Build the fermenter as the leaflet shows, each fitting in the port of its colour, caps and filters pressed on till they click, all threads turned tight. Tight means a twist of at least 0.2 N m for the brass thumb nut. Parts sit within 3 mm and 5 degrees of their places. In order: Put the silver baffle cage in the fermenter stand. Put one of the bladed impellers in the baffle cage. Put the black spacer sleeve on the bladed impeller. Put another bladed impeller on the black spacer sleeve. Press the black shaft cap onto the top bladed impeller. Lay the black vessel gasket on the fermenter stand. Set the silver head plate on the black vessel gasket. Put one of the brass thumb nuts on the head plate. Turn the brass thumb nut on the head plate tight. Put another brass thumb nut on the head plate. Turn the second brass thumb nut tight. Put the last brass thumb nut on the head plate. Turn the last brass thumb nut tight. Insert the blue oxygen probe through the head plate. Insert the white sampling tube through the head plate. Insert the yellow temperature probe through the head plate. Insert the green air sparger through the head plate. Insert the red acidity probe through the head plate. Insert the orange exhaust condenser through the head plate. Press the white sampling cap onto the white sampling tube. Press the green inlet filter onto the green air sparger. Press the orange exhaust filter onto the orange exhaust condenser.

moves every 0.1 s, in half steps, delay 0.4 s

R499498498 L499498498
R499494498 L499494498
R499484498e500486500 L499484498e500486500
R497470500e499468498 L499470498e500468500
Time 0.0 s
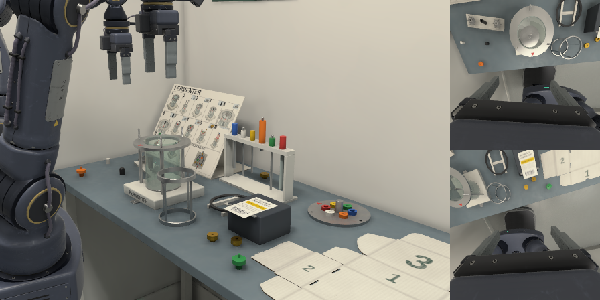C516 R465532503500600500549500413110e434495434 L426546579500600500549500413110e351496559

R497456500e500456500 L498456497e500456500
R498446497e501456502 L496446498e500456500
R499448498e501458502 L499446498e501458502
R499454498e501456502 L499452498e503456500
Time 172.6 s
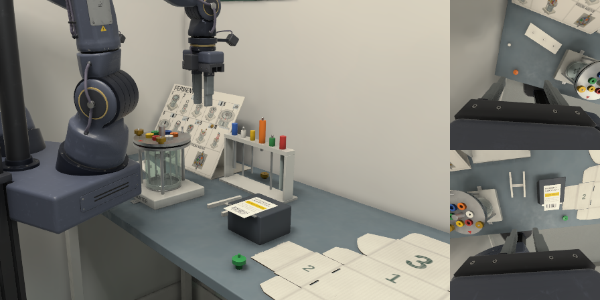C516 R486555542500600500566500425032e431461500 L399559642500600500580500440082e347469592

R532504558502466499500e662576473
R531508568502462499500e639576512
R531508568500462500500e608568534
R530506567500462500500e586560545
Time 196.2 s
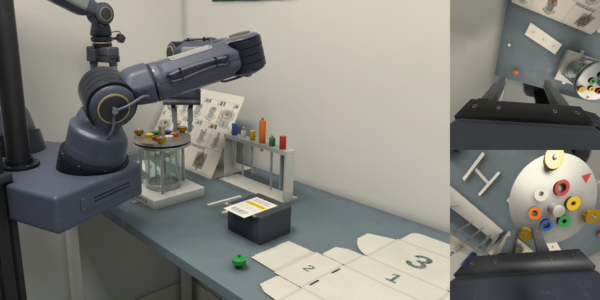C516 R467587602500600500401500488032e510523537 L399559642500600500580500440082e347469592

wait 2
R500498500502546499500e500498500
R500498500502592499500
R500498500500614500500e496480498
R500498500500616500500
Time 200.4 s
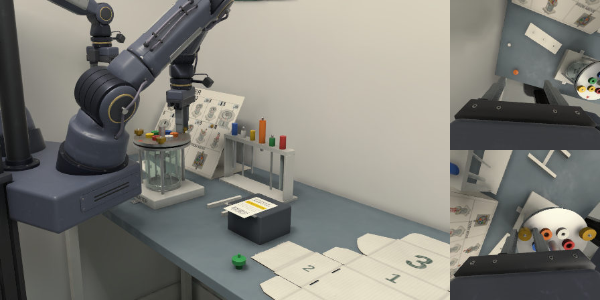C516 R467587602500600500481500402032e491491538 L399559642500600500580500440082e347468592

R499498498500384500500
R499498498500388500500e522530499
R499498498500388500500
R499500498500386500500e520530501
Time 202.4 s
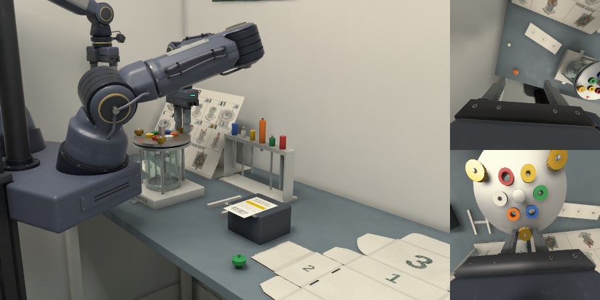C516 R467587602500600500430500572032e509519537 L399559642500600500580500440082e347468592

R499498498500434500500
R500498497500474500500
hold
hold
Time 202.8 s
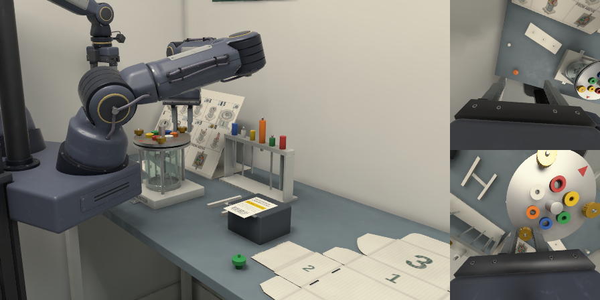C516 R467587602500600500400500497028e510523537 L399559642500600500580500440082e347468592

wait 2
R500498497500546500500
R500498497500592500500e496484498
R500498497500612500500
R499498498500614500500e494480499
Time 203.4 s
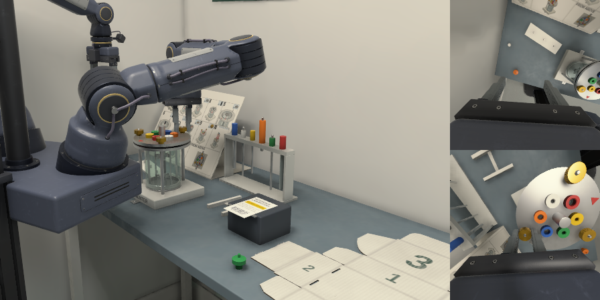C516 R467587602500600500405500467025e511525537 L399559642500600500580500440082e347468592

R499498498500614500500
R499498498500616500500e494478499
R500498497500614500500
R500498497500612500500e491480501
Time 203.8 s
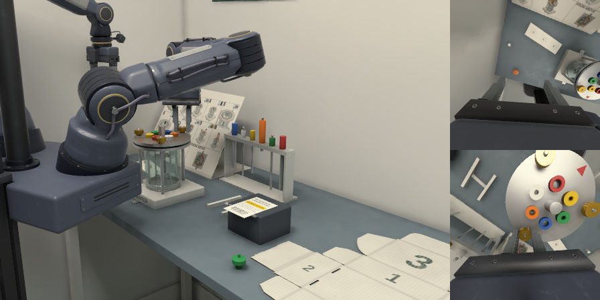C516 R467587602500600500402500518025e510522537 L399559642500600500580500440082e347469592

R500498497500614500500
R500498497500614500500e488476501
R499498498500614500500
R499498498499612498500e488476504
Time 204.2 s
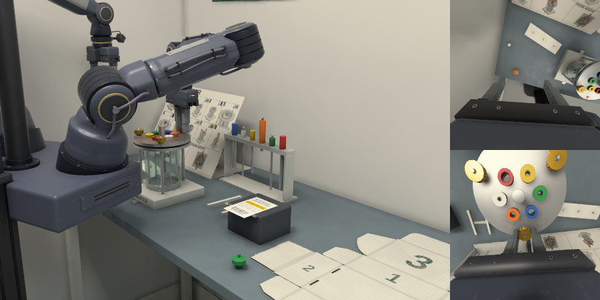C516 R467587602500600500446500584025e508517536 L399559642500600500580500440082e347468592

R499498498499612498500
R499498498500616500500e487474502
R499498498500616500500
R500498497500612500500e486476500
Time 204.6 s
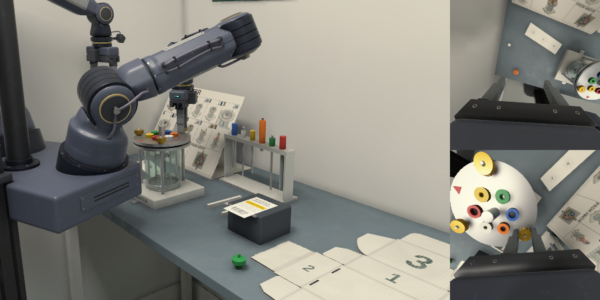C516 R467587602500600500526500597025e506512536 L399559642500600500580500440082e347468592

R500498497500614500500
R500498497500616500500e484476502
R499498498500614500500
R499498498500612500500
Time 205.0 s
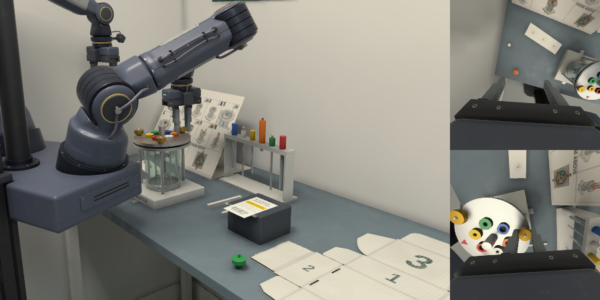C516 R467587602500600500588500547025e503506536 L399559642500600500580500440082e347468592

R499498498500612500500e482476503
R500498497500612500500
R500498497500614500500
R500498497500614500500e479478505
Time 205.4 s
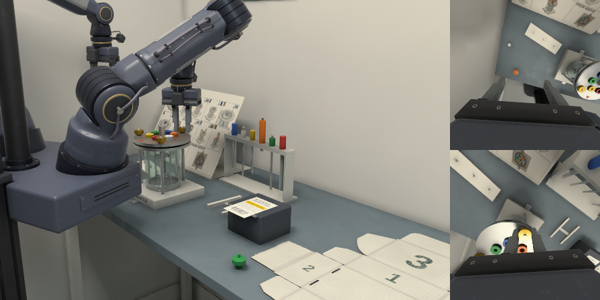C516 R467587602500600500594500467025e500500537 L399559642500600500580500440082e347468592

R500498497500612500500
R500498497500614500510
R500498497500614500507e477480506
R500498497499604498500
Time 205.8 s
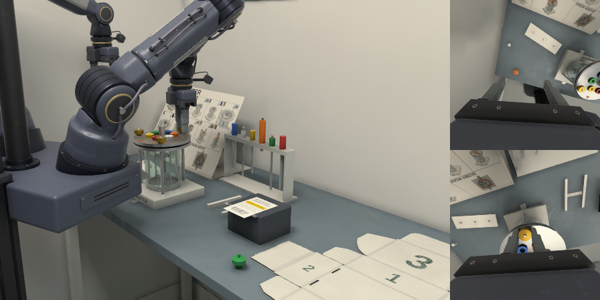C516 R467587602500600500540500408025e495494537 L399559642500600500580500440082e347468592

R499498498500568500500
hold
R499498498500504500500
R499500498500492500500
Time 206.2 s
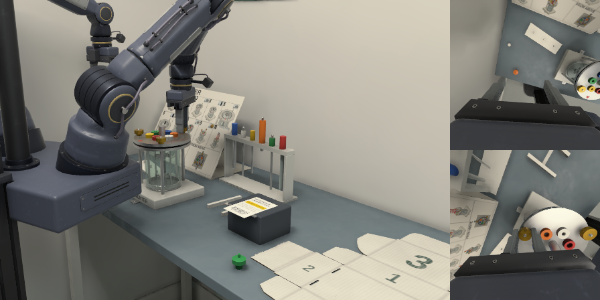C516 R467587602500600500460500408032e490490538 L399559642500600500580500440082e347468592

R499500498500454500500
R499500498500412500500e523522498
R499498498500392500500
R499498498500386500500e527528496
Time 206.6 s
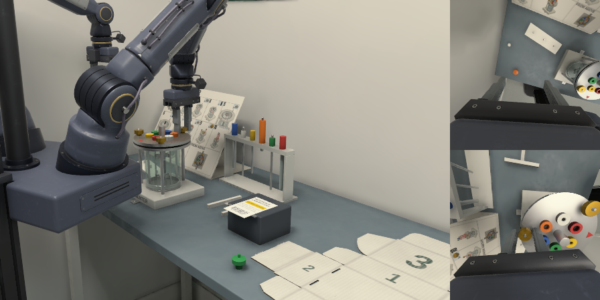C516 R467587602500600500435500424032e488488538 L399559642500600500580500440082e347468592

R499498498500388500500
R500498497500386500500e525528497
R499498498500386500500
R499500498500386500500e523530498
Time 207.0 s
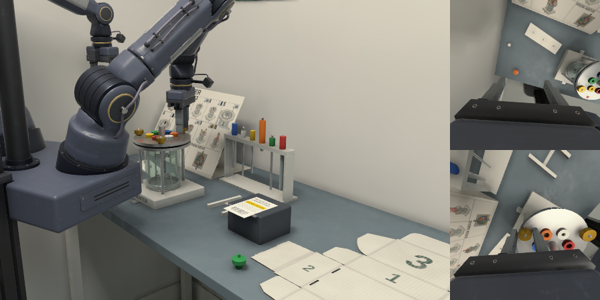C516 R467587602500600500482500402032e492491538 L399559642500600500580500440082e347468592

R499500498500386500500
R499500498500386500500e522530499
R499498498500384500500
R499500498500386500500e520530501
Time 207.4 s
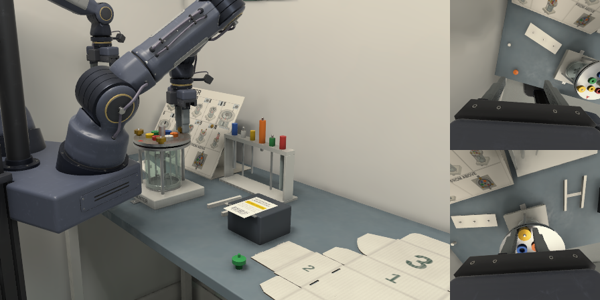C516 R467587602500600500559500419032e497496537 L399559642500600500580500440082e347468592

R499498498500386500500
R499498498500388500500e517530500
R497498500500386500500
R499500498500388500500e516532501
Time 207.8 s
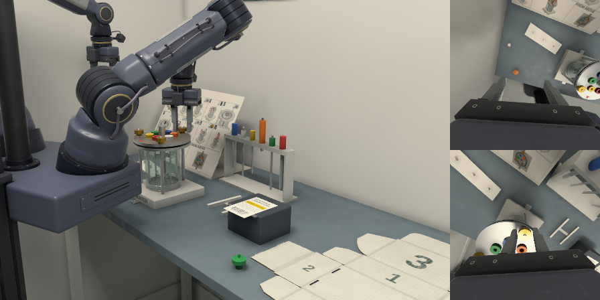C516 R467587602500600500599500488032e501502537 L399559642500600500580500440082e347468592

R499500498500384500500
R499500498500386500500e514530500
R499498498500388500500
R499498498500386500500e511528502
